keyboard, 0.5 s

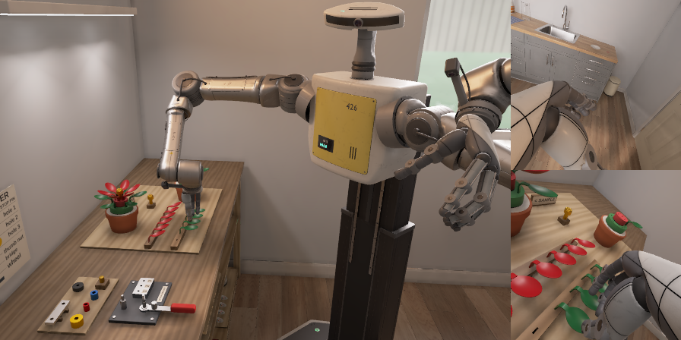R -228 680 1279, 0 100 -2, -12 2 99, 22, tips 14 25 134, 25 78 135, 6 48 125, -12 70 131. L 256 238 539, -76 63 -11, -25 -13 96, 104, tips 9 10 133, 25 -112 135, 6 -113 135, -11 -113 131. Base. Camera 785, 1 37 93, 100 -2 0

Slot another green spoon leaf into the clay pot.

R> f21 s6 e1
